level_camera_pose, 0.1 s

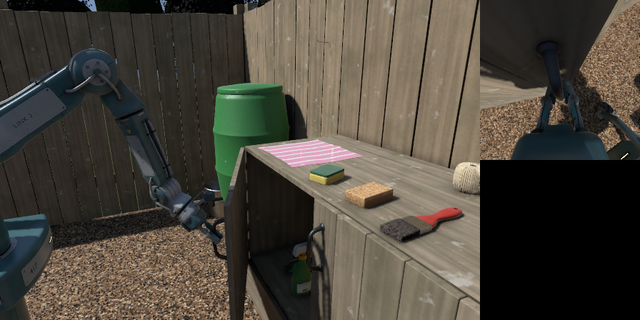R -83 469 765, 71 68 -18, -25 0 -97, 10. Base. Camera 1205, -1 30 96, 100 4 0
R479617441571568482475500403010 B500500500

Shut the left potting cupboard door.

R493617440572567483476502403000
